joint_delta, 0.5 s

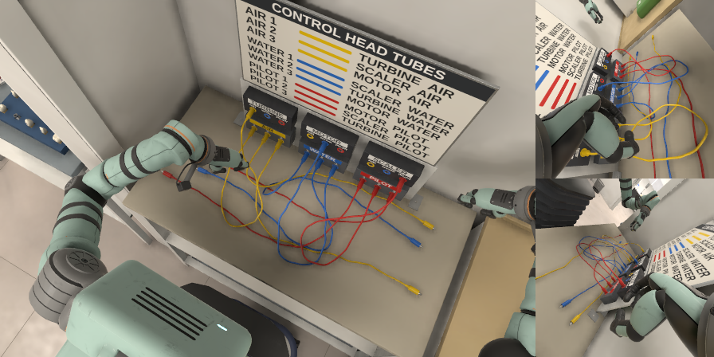R joints 72 66 -51 56 153 -106 -52, 561 -360 256, 15 0 -99, 1 100 0, 8, tips 15 25 90, 15 54 92, 5 36 62. L joints 34 43 -17 125 95 -110 34, 422 164 180, 7 9 -99, -59 81 3, 7, tips 15 -25 90, 15 -54 91, 6 -37 62. Torso joints 318. Base. Camera 99 -122 1130, 34 19 -92, 47 -88 -1

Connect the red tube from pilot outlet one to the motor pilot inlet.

R501499500498499499500501t500500500i500500500m500500500 L297597649603431519574501i500500500m500500500
